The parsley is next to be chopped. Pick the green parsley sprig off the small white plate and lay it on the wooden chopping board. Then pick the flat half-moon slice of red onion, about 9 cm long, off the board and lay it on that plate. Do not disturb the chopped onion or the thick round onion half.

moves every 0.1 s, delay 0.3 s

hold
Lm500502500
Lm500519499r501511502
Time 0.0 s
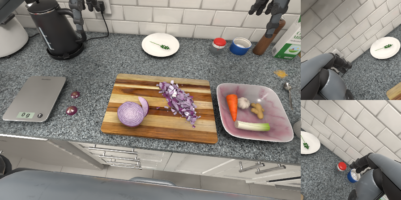C557 R579555356500600500509500600096t517487622i529606624m506607625r482607621e625546264 L454555357500600500491500400096t517513622i529394623m506393625r482393621e388555287

Lm500544486r504542495
Li500501500m500554464r505563468
Lm500540458r503550450
Lm500517470r501522458
hold
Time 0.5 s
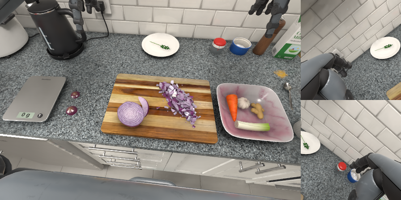C557 R579555356500600500509500600096t517487622i529606624m506607625r482607621e625546264 L454555357501600500491500400090t517513622i529394623m506417622r484411622e388555287

Lm500501494r500501493
Li500501501m500500496r500499495
L504503505t500494502i499511502
L511509512t500489502i499516500
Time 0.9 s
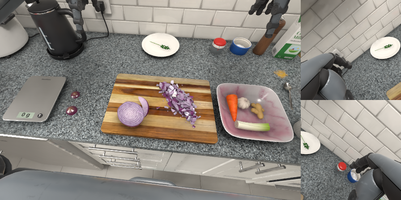C557 R579555356500600500509500600096t517487622i529606624m506607625r482607621e625546264 L454555357501600500491500400070t517513622i529395624m506456579r487461572e388555287

L519516521t500488501i499513498
L525521530500499499500t500489499i499510492
L528523534t500490494i499511486
L529524534t500488486i499511487
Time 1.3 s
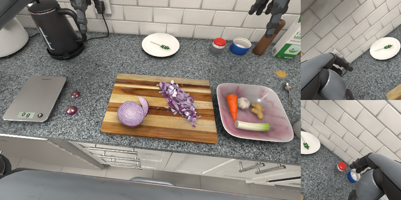C557 R579555356500600500509500600096t517487622i529606624m506607625r482607621e625546264 L456557360501600500491500400059t517507624i528406625m506456575r487460567e389555290

L528525533t500489486i499510493
L528524533501500499500t500490490i499510498
L529524534501499499500t500490496i499511500
L529525534501499499500t500490499i500506500
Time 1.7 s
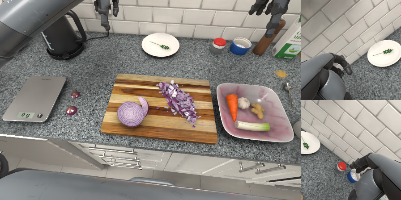C557 R579555356500600500509500600096t517487622i529606624m506607625r482607621e625546264 L467566374501600499492499400035t517491618i527422611m506456575r487460567e399559300

L529525534t500489499i499505499
L529524534501499499500
L529524534t500504499i500503499m500500499
L528525534t500499498i499509496m500500497r500500497
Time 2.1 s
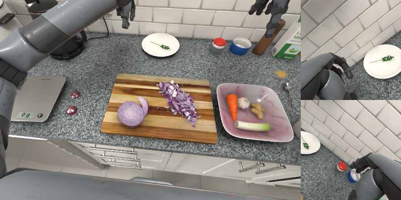C557 R579555356501600500509500600096t517487622i529606624m506607625r482607621e625546264 L480577389502600499493499400016t517478608i526434609m506456575r487460567e413562309

L527526533501500499500t500499500i500501500m500501500r500500499
L527528532501499498500t500498501m500500501r500500501
L525531530t500498501i500496502
L523535528t501497499i500503499m500500499r500500499
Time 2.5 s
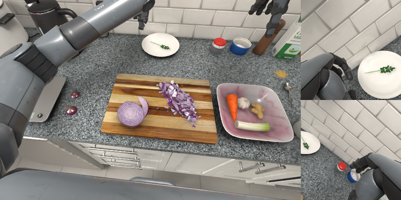C557 R579555356500600500509500600096t517487622i529606624m506607625r482607621e625546264 L494589406503600499493499400007t517473606i525442607m506456573r487460565e434563316

L518535523t500498500i500499501m500500501r500499500
L513532517m500500501r500500501
L508526511r500500501
L506522506i500499500e537492493
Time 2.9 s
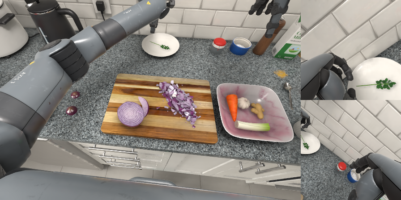C557 R579555356500600500509500600096t517487622i529606624m506607625r482607621e625546264 L505604419504600498494499400005t518470607i525440608m506456574r487460566e455562318

L502511505501499499500m500500499e529489492
Le515493495
hold
hold
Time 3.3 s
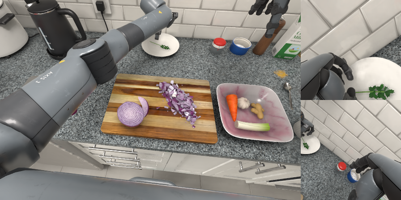C557 R579555356500600500509500600096t517487622i529606624m506607625r482607621e624546264 L508614422504600499494499400006t517470608i525438609m506456575r487460567e468560315

L500501500
R500505500e500505500 L500505500e500507500
R500512500e500512500 L500511500e500513500
R500514500e500515500 L501514500e500514499
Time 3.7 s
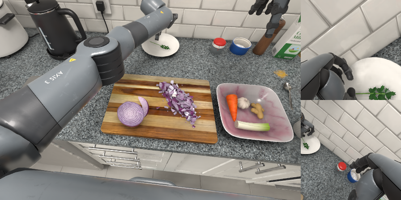C557 R579555356500600500509500600096t517487622i529606624m506607625r482607621e625546264 L508614423505600500495500400006t517470608i525437609m506456575r487460567e472558315

R500509500e500510500 L500509500e500509500
hold
L500500499
hold
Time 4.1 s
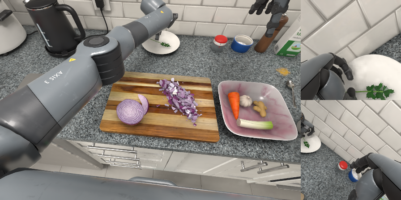C557 R579555356500600500509500600096t517487622i529606623m506607625r482607621e624545264 L508614423505600500495500400006t517470608i525437609m506456575r487460567e472558315

hold
hold
L500501500500501500500
L499503499500502500500e502503499
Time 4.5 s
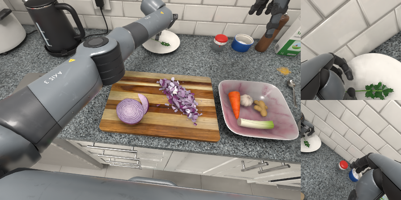C557 R579555356500600500509500600096t517487622i529606623m506607625r482607621e625546264 L508614423505600500495500400006t517470608i525437609m506456575r487460567e472558315

L499505499500503500500e499504498
L499507498500503500500e491509502
L498506499500503500500e484508504
L498505499500503500500e487506503
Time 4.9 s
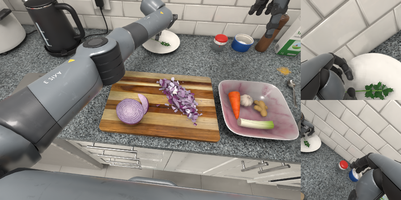C557 R579555355500600500509500600096t517487622i529606623m506607625r482607621e625546264 L508615423505600500493500400006t517470608i525437609m506456575r487460567e472559314

L499505499500503500500e494503500
L500505498e500503499
L500505499e503501499
L500506500e505499498
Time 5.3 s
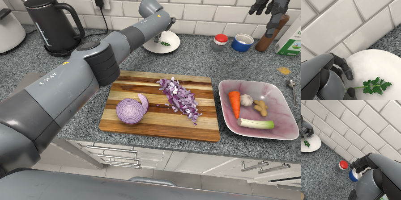C557 R579555355500600500509500600096t517487622i529606623m506607625r482607621e625546264 L508618423505600499488500401006t517470608i525437609m506456575r487460567e467562315

L500505500e506499498
L500505500e508497498
L500500500e500499499
Le498501500
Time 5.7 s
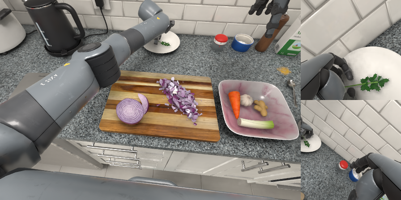C557 R579555356500600500509500600096t517487622i529606623m506607625r482607621e624546264 L508620422505600499487500401006t517470608i525437609m506456575r487460567e468562315

hold
hold
hold
hold
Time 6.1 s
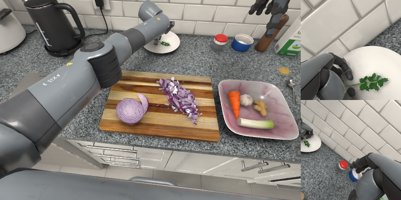C557 R579555355500600500509500600096t517487622i529606623m506607625r482607621e624546264 L508620422505600499487500401006t517470607i525437609m506456575r487460567e470562315

hold
Lt500496500i500505500
hold
Lt500496500i500505500
Lt500497500i500505500
L500501500i500505500
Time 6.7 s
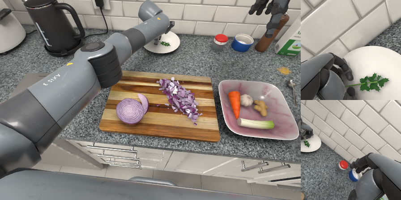C557 R579555355500600500509500600096t517487622i529606624m506607625r482607621e625546264 L508620422505600499487500401003t517468607i525440609m506456575r487460567e470562315

Lt500497500i500505500
Lt500497500i500504500
Lt500496500
L500502500t500501500i500501500
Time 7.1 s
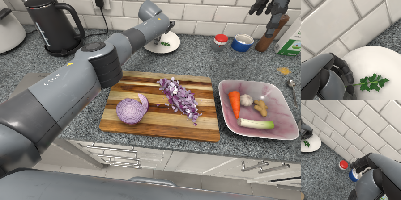C557 R579555356500600500509500600096t517487622i529606623m506607625r482607621e624546264 L508621423505600499487500401000t517464607i524447609m506456575r487460567e470562315

Lt500499499i500503498m500500499r500500498
Lm500500497r500500497
Lt501497499i500503498r500500497
Lm500500497r500500497
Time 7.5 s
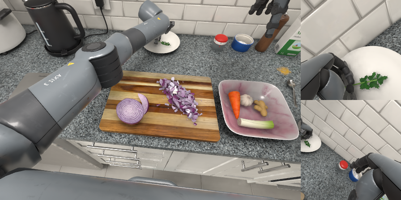C557 R579555356500600500509500600096t517487622i529606623m506607625r482607621e625546264 L508620423505600500487500401000t517462607i524448609m506456575r487460567e470561315

Lm500500497r500500497
L500500500m500500497r500500497
L501499499e496502501
L500496498m500500498r500499498e488507504
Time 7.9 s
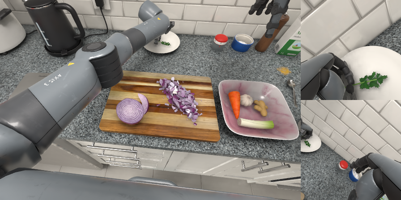C557 R579555356500600500509500600096t517487622i529606623m506607625r482607621e625546264 L508621423505600500487500401000t517462607i524449609m506456570r487459562e470561315

L498486498500502500500
L496474497500506500500
L494470489500510500500
L490470479499512500500e453516501
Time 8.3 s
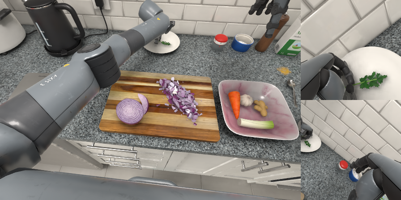C557 R579555355500600500509500600096t517487622i529606623m506607625r482607621e624546264 L508619422505600499487500401000t517462607i524449609m506456568r487459560e468563315

L485474471499513499500e451520497
L481483462499514499500e446521491
L478493454499516500500e444521485
L476499451499516500500
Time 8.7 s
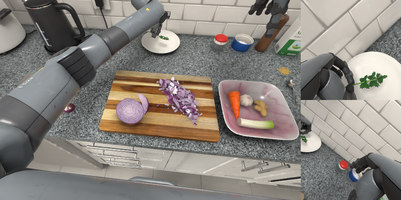C557 R579555356500600500509500600096t517487622i529606624m506607625r482607621e625546264 L505606416505600499472500404000t517462607i524449609m506456567r487459560e450567317

L476501451499516500500
L477502451498517500500
L477501451498517500500
L477501451498516500500
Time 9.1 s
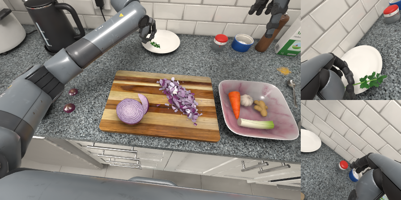C557 R579555356500600500509500600096t517487622i529606623m506607625r482607621e625546264 L495602396505600499451501413000t517462607i524449609m506456567r487459560e427576310

L476502451498516500500
L476502451498516500500
L477502452498516500500
L477505452498516500500
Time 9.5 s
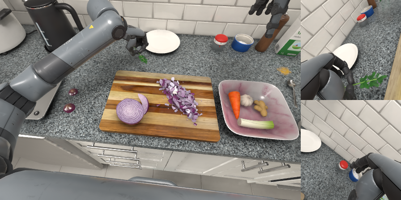C557 R579555355500600500509500600096t517487622i529606623m506607625r482607621e625546264 L485602375504600498432501427000t517462607i524449609m506456567r487459560e408581298

L479512456498517500500
L484521466498517500500
L489527478498515499500
L495527489498511499500
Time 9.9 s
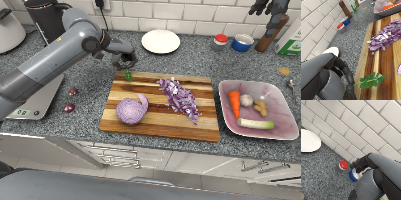C557 R579555356500600500509500600096t517487622i529606623m506607625r482607621e625546264 L475604354502600497416500445000t517462607i524449609m506456567r487459560e394581284

L498522496499508500500
L499514499
L500507499
L500503499
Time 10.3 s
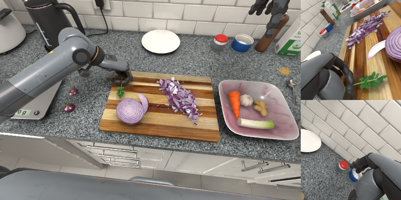C557 R579555355500600500509500600096t517487622i529606624m506607625r482607621e625546264 L471615345502600495407500464000t517462607i524449609m506456567r487459560e389582274

hold
hold
L500502499t500499500i500502499
L500501499i500501500
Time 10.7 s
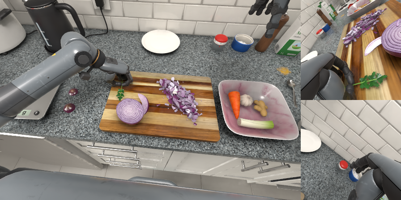C557 R579555356500600500509500600096t517487622i529606623m506607625r482607621e625546264 L471617345502600496406500465000t517462607i524449609m506456567r487459560e389583274

L500499500t500501500i500499500
L500497500t500502500i500498500
L501490499t500503500i500497500
L503482497500501500500t500505500i501493500m500500502r500500502
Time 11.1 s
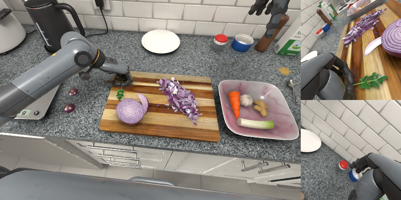C557 R579555356500600500509500600096t517487622i529606623m506607625r482607621e625546264 L471617345502600495406500465000t517462607i524448609m506456567r487459560e389582274

L511474492499505501500t500510501i501488500m500500504r500501504
L520472486499508501500t500514501i501485500m500500505r500501505
L531482477498512501500t500515501i501483500m500500505r500501504
L538493471498515501500t500511501i501488500r500500503
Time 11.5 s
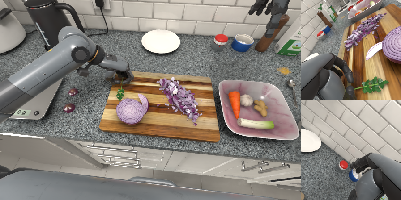C557 R579555356500600500509500600096t517487622i529606624m506607625r482607621e625546264 L473609343501600495405499468003t517468607i525441609m506456569r487459562e389580277

L537500473498516501500t500506500
L530502478498516502500m500500501
L523502483498513501500t500501499
L516501488498509500500
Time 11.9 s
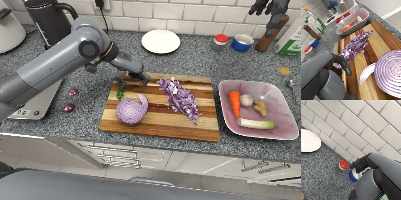C557 R579555355500600500509500600096t517487622i529606623m506607625r482607621e624546264 L486605334498600493401497486026t517483609i527424609m506456574r487460566e393580283

L508501493499505500500
hold
hold
hold
